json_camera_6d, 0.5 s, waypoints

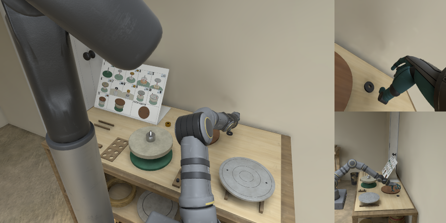R 322 64 1038, 22 56 80, 62 -71 32, 36, tips 13 6 97, 13 72 97, 5 36 62. Base. Camera 701, 2 -84 -55
{"arm": {"position": [0.322, 0.064, 1.038], "rotation": [-0.753, -0.425, 0.502, 0.620, -0.715, 0.324], "gripper": 0.036, "thumb": [0.013, 0.006, 0.097], "index": [0.013, 0.072, 0.097], "middle": [0.005, 0.036, 0.062]}, "base": [0.000, 0.000, 0.000]}

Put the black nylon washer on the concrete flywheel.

{"arm": {"position": [0.321, 0.072, 1.057], "rotation": [-0.567, -0.652, 0.503, 0.807, -0.316, 0.500], "gripper": 0.028, "thumb": [0.013, 0.012, 0.091], "index": [0.013, 0.066, 0.092], "middle": [0.005, 0.037, 0.063]}, "base": [0.000, 0.000, 0.000]}
